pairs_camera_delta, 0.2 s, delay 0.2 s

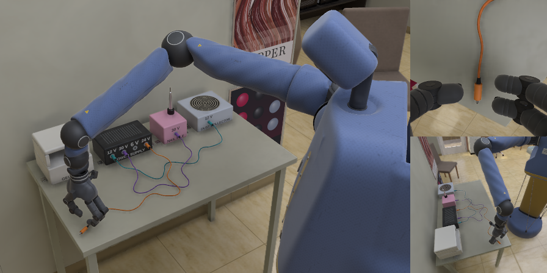R -411 283 1723, -1 83 56, 88 28 -39, 35, tips 0 -29 158, 15 28 160, -15 28 160. Base. Camera 1257, 2 -83 -56

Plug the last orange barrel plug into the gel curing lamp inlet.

position x=-1 y=+13 z=+4 rotation rx=-0.1 ry=+0.0 rz=+0.2 grip=-10 thumb thumb_x=+0 thumb_y=+6 thumb_z=+0 index index_x=+0 index_y=-5 index_z=+0 middle middle_x=+0 middle_y=-5 middle_z=+0 | base forward=+0 left=+0 turn_left=+0.0
